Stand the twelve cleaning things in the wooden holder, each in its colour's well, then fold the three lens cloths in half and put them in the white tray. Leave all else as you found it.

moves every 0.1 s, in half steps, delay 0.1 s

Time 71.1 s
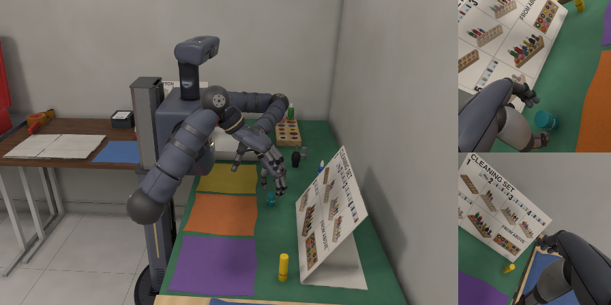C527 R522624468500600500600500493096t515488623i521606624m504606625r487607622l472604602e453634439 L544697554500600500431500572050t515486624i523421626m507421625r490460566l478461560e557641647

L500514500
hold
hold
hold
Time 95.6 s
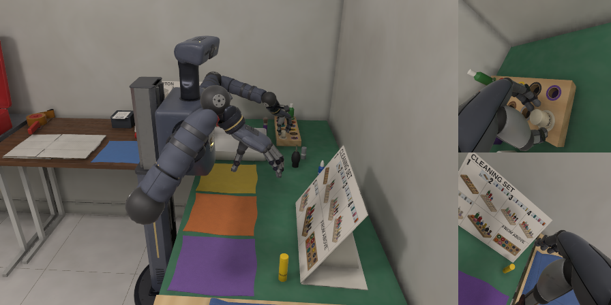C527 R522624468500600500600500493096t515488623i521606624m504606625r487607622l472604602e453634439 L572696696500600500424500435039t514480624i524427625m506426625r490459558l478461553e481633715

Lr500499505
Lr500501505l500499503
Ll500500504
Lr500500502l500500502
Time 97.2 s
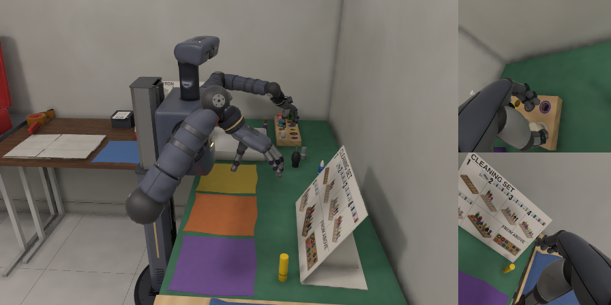C527 R522624468500600500600500493096t515488623i521606624m504606625r487607622l472604602e453634439 L578681683500600500416500446042t514482624i524425625m506425625r490460566l479461560e487633715

Re502500499 L536500421500524500500e562496485
L536502421500526500500e562496485
L536502421499528498500e558496483
L532506428499526498500e554500483
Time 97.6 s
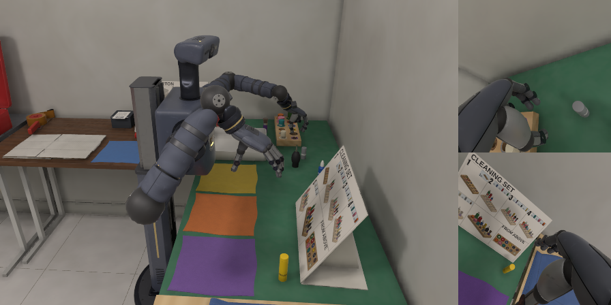C527 R522624468500600500600500493096t515488623i521606624m504606625r487607622l472604602e453634439 L586681666500600500407500463042t514482624i524425625m506425625r490460566l479461560e500633712

L528508438500522500500e547500483
L519518453500518500500e536504486
L513528469499512498500e521504491
L506532487499508498500
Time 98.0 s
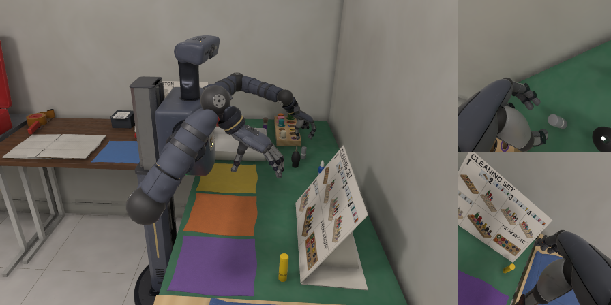C527 R522624468500600500600500493096t515488623i521606624m504606625r487607622l472604602e453634439 L591684654500600500403500478042t514482624i524425625m506425625r490460566l479461560e511633708

L502526496
L500518500500502500500
hold
L500502500
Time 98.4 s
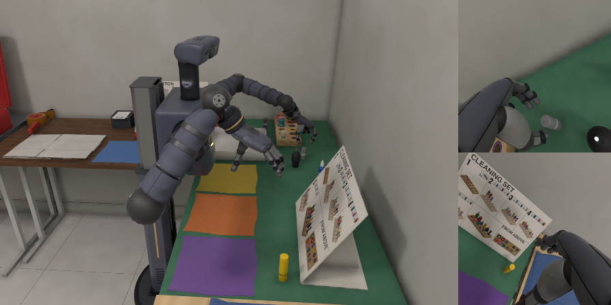C527 R522624468500600500600500493096t515488623i521606624m504606625r487607622l472604602e453634439 L592689653501600500402501481042t514482624i524425625m506425625r490460566l479461560e512634707

hold
hold
L498512501
L499524503
L499534503
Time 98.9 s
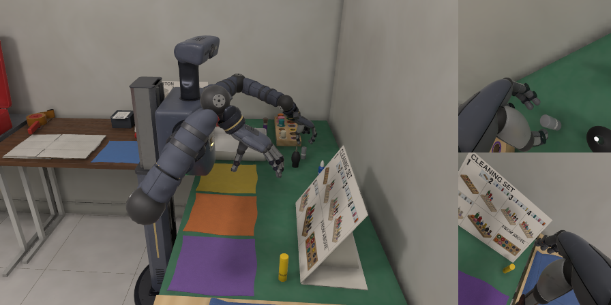C527 R522624468500600500600500493096t515488623i521606624m504606625r487607622l472604602e453634439 L592690653501600500402501481042t514482624i524425625m506425625r490460566l479461560e512634707

L499538503
L500532500
L500524500
L500512500
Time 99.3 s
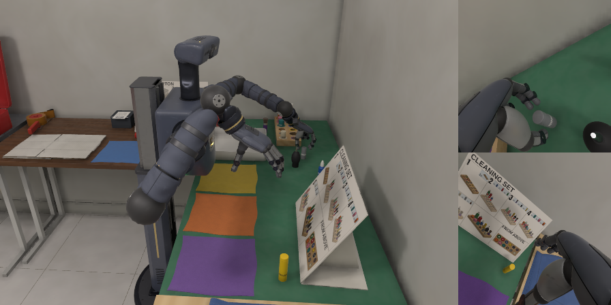C527 R522624468500600500600500493096t515488623i521606624m504606625r487607622l472604602e453634439 L592697653500600500402500481042t514482624i524425625m506425625r490460566l479461560e512636707

hold
hold
Lt501495500i500504500m500504500
Lm500505500
Lt500495500i500504500m500505500
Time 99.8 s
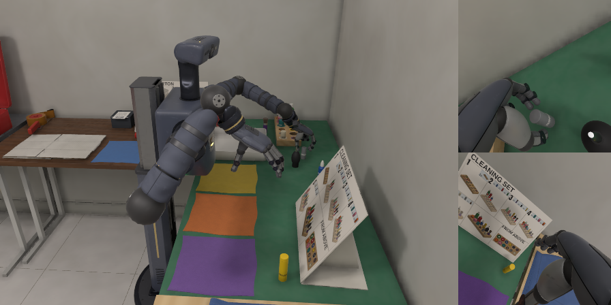C527 R522624468500600500600500493096t515488623i521606624m504606625r487607622l472604602e453634439 L592699653501600500402501480040t515481624i524426625m506425625r490460566l479461560e512637707

Lt500495500i500504500m500505500
Lt500496500i500504500m500505500
Lt500495500i500504500m500505500
Lt500495500i500504500m500505500
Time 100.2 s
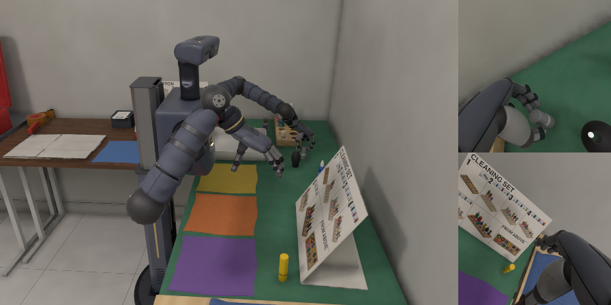C527 R522624468500600500600500493096t515488623i521606624m504606625r487607622l472604602e453634439 L592699653501600500402501481029t515475625i524431625m506431625r490460566l479461560e512637707

Lt500495500i500504500m500505500
Lt500495500i500504500m500505500
Lt500500499i500504500m500500499
Lt500501499i500505500m500500499
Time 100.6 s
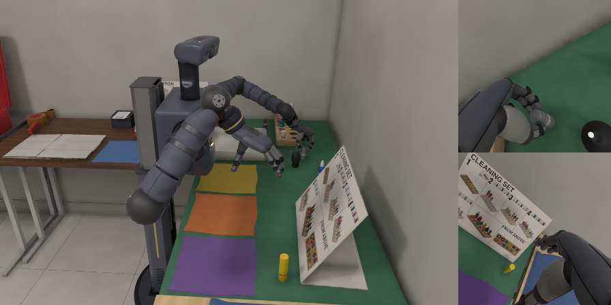C527 R522624468500600500600500493096t515488623i521606624m504606625r487607622l472604602e453634439 L592699653501600500402501481019t515471625i524436625m506437626r490460566l479461560e512637707

Lt500495499i500501500m500503499
Lt501489498i499501499m500505499r500500498l500500498
Lr500500497
Li499503499m500505498l501500497
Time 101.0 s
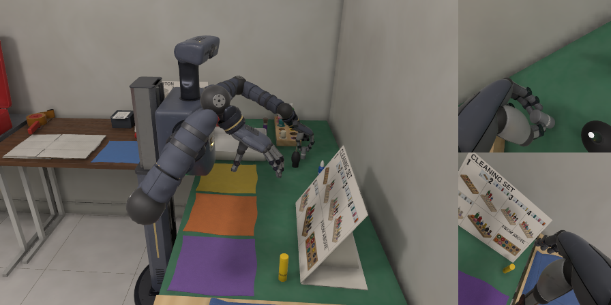C527 R522624468500600500600500493096t515488623i521606624m504606625r487607622l472604602e453634439 L592699653501600500402501480018t515470624i524437626m506437626r490460566l479461559e512637707

Lm500506498r500500497
Lt500491498r500500497l501500497
Lr500500497
Lr500500497l500500498
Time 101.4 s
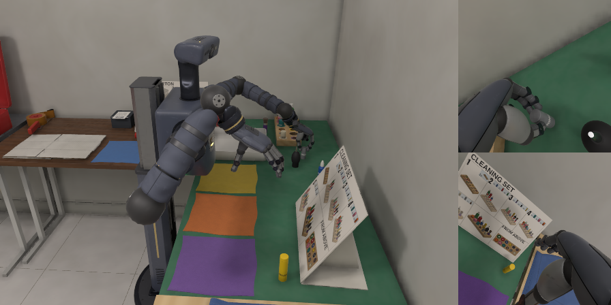C527 R522624468500600500600500493096t515488623i521606624m504606625r487607622l472604602e453634439 L592699653501600500402501481017t516470625i524437625m506438626r490460561l479461555e512637707

Lt500490498i500504499r500500497l500500498
L500490500l500500498
L500478500t500489497m500506498r500499498l500499498
L500462500
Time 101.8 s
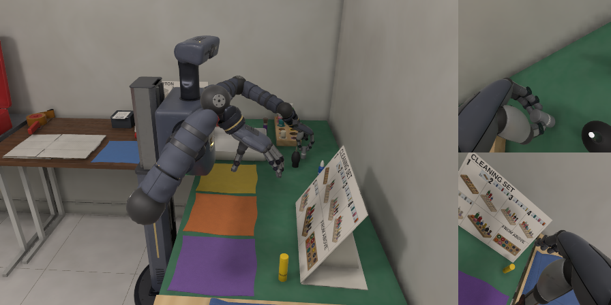C527 R522624468500600500600500493096t515488623i521606624m504606625r487607622l472604602e453634439 L592698653500600500402500481017t515469625i524437625m506437626r491460558l479461553e512637707

L501450502m500507497
L499436503t500490497r499499499l500499499
L496428512
L488430537501496502500
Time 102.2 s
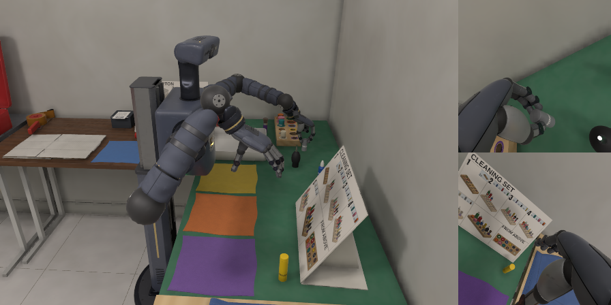C527 R522624468500600500600500493096t515488623i521606624m504606625r487607622l472604602e453634439 L592686654501600500402501480017t516469625i524437625m506438626r490459557l479459552e511634708

L478442565501490502500r500498499l500499499
L473466585498488501500
L471486597498486501500t500489497
L470496599500486500500i499505499
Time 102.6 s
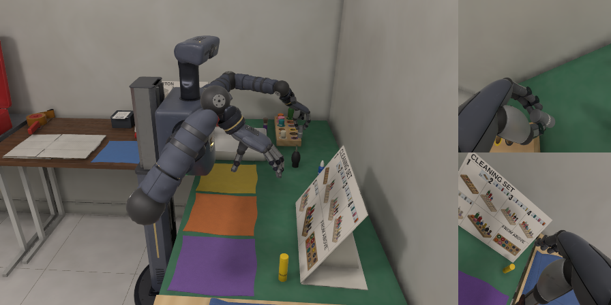C527 R522624468500600500600500493096t515488623i521606624m504606625r487607622l472604602e453634439 L587676668500600500404500474017t515469625i524437625m506438626r490457556l478458551e501632711

L470498599500486500500
L469498598501486502500
L467498599501484502500t500488497m499508497
L469498598500484500500e440506504
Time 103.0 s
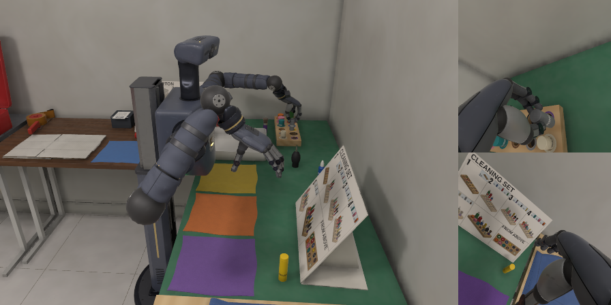C527 R522624468500600500600500493096t515488623i521606624m504606625r487607622l472604602e453634439 L581675687500600500406500465017t515469625i524437626m506438626r490457556l478458550e485632715

Re497498502 L471502594500486500500e446508502
L476518579502488499500m500507497e458506502
L481536558502492499500e468502499
L489548531501496502500e483500499
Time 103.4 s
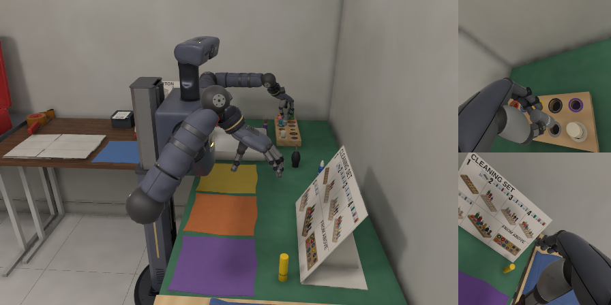C527 R522624468500600500600500493096t515488623i521606624m504606625r487607622l472604602e453634439 L574678708500600500411500454017t515469625i524438626m506438625r490457556l478458550e474633715

L498548511e496500501
L500540500e501500502
L499528498e501500502
L500512500e500500500
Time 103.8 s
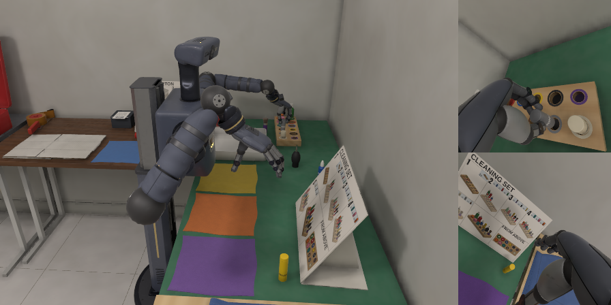C527 R522624468500600500600500493096t515488623i521606624m504606625r487607622l472604602e453634439 L573687711499600500411499454017t515469625i524438626m506438625r490457556l478458550e472634715

L500504500
hold
hold
L499502498
L499506498
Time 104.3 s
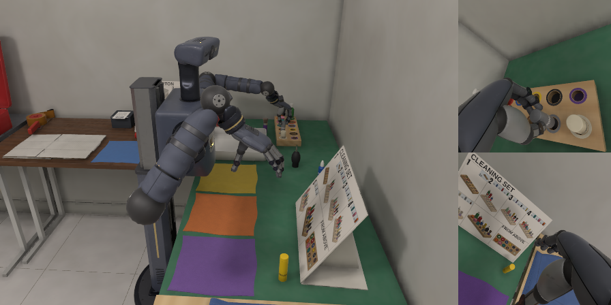C527 R522624468500600500600500493096t515488623i521606624m504606625r487607622l472604602e453634439 L573688711499600500411499454017t515469625i524438626m506438625r490457556l478458550e472634715

L499508498
L501506497
hold
hold
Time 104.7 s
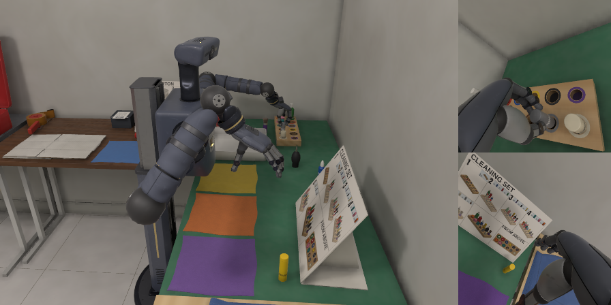C527 R522624468500600500600500493096t515488623i521606624m504606625r487607622l472604602e453634439 L573690710499600500411499454017t515469625i524438626m506438625r490457556l478458550e472634715

hold
L498504501
L498510501
L498512501
L498514501
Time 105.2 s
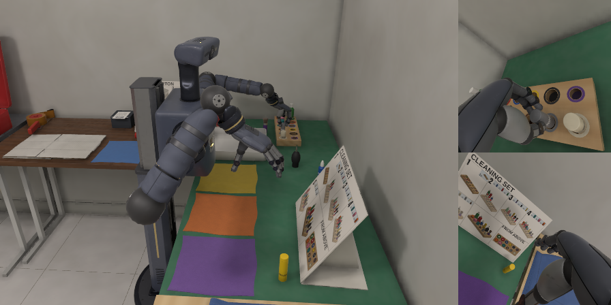C527 R522624468500600500600500493096t515488623i521606624m504606625r487607622l472604602e453634439 L573691710499600500411499454017t515469625i524438626m506438625r490457556l478458550e472633715

L500514500
L500514500
L500512500
L500510500
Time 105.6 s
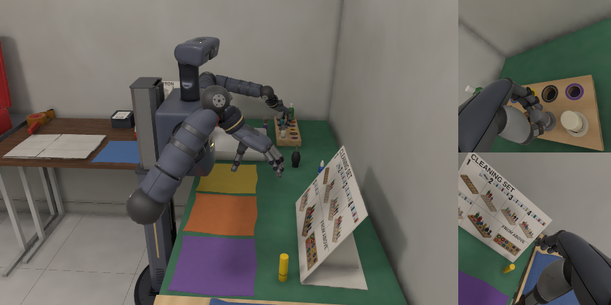C527 R522624468500600500600500493096t515488623i521606624m504606625r487607622l472604602e453634439 L573694710499600500411499454017t515469625i524438626m506438625r490457556l478458550e473633715

L500506500
hold
hold
Lt500494498i499502499m500504498
Lt500499500i500501500m500501500
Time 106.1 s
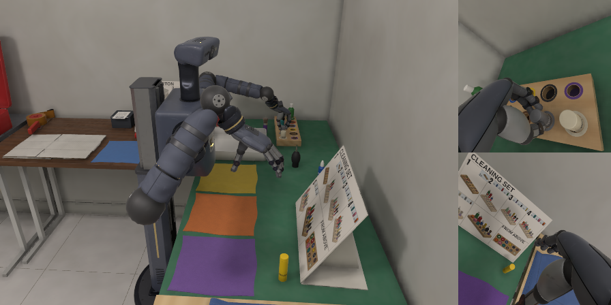C527 R522624468500600500600500493096t515488623i521606624m504606625r487607622l472604602e453634439 L573695710499600500411499454017t515469625i524438626m506438625r490457556l478458550e473633715

Lt500501500i500498500m500498500
Lt500502500i500497500m500497500
Lt500503500i500496500m500496500
Lt500507500i500493500m500492500r500501502l500501501
